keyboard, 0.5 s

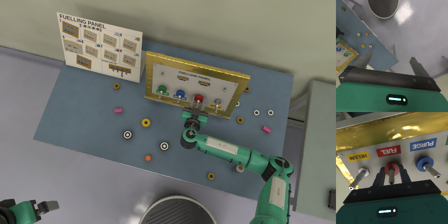R 140 1149 368, 25 31 92, -97 0 26, 39. L -339 690 -82, 0 100 0, -91 0 -43, 110. Base. Camera 1324, 0 97 26, 100 0 0

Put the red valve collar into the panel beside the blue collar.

R> f1 w1 z13 L> w1
